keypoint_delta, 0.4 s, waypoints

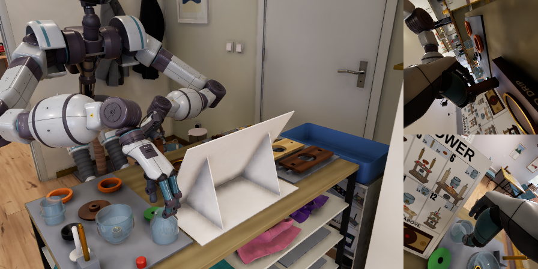R -120 472 702, 2 100 -2, 64 -3 -77, 60, tips 21 18 153, 30 98 154, 6 98 154. L -170 469 1019, 53 25 -81, 84 1 55, 18, tips 19 -39 153, 34 -78 154, 8 -78 154. Base. Camera 588, -1 38 93, 100 3 0

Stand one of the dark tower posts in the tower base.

R502526500507500491493500509t500507500i500493500m500493500 L500499500504502503496502497t500501500i500498500m500498500 B500500500
